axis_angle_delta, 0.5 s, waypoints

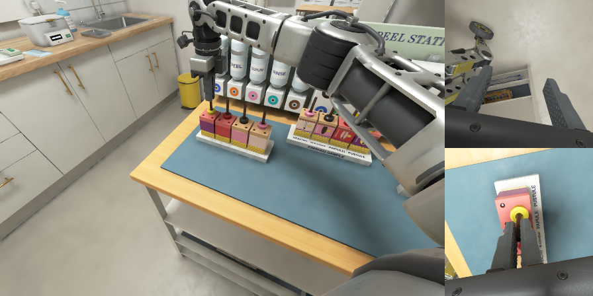R 598 -164 168, 0 0 -100, 74 -67 0, 7. L 201 418 254, 0 0 -100, 95 33 0, 64. Base. Head -20 45. Camera 117 -28 445, 67 -24 -71, -34 -94 0

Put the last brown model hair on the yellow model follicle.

right position: 0.0 0.0 -1.0; rotation: -0.87 -0.38 -0.31 0.3; gripper: 2.4
left position: 0.0 0.0 0.0; rotation: 0.94 0.33 -0.10 0.3
base: 0.0 0.0 0.0
head: 0.1 0.0
